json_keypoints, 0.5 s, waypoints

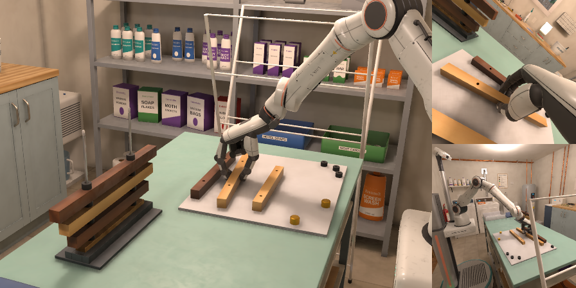R 654 -348 34, 1 0 -100, 100 4 1, 20, tips 22 50 175, 34 90 177, 8 92 177, -14 60 80, -31 60 72. Base. Camera 221 1047 664, 32 -88 -34, -94 -35 2
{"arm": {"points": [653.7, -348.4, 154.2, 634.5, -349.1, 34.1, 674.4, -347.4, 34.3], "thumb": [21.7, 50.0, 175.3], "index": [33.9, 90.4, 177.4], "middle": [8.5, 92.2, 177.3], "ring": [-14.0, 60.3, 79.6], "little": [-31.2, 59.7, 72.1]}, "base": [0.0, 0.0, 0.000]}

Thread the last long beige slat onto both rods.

{"arm": {"points": [665.8, -324.3, 233.0, 653.8, -324.7, 113.0, 679.2, -323.6, 113.1], "thumb": [24.6, 77.6, 164.2], "index": [31.6, 75.4, 172.5], "middle": [7.9, 78.5, 171.7], "ring": [-14.2, 60.7, 79.4], "little": [-30.7, 59.7, 71.9]}, "base": [0.0, 0.1, 0.000]}
